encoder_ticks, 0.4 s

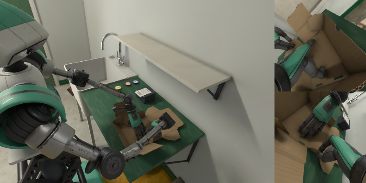R joints 38 28 -28 68 62 -77 -78, 551 -229 52, 17 -19 -97, 12 98 -17, 0, tips 15 40 123, 17 52 125, 6 53 124, -10 40 58, -21 40 53. L joints 56 7 -79 58 81 -54 -51, 462 -82 -4, 2 10 -99, 3 99 10, 96, tips 16 -16 107, 27 -144 95, 6 -158 97, -17 -149 92, -38 -123 85. Torso joints 370. Base. Camera 99 -642 807, 45 67 -59, 84 -53 5
2484,2368,1735,2824,2748,1175,1163,0,15,40,123,17,52,125,6,53,124,-10,40,58,-21,40,53,2689,2130,1151,2706,2969,1430,1465,96,16,-16,107,27,-144,95,6,-158,97,-17,-149,92,-38,-123,85,370,0,0,2048

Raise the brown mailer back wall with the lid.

2421,2409,1752,2944,2737,1187,1226,0,18,68,109,21,39,119,5,40,117,-11,42,56,-21,41,52,2688,2104,1137,2662,2961,1425,1464,96,15,-16,107,27,-144,96,3,-148,108,-17,-149,92,-38,-123,85,370,0,0,2048
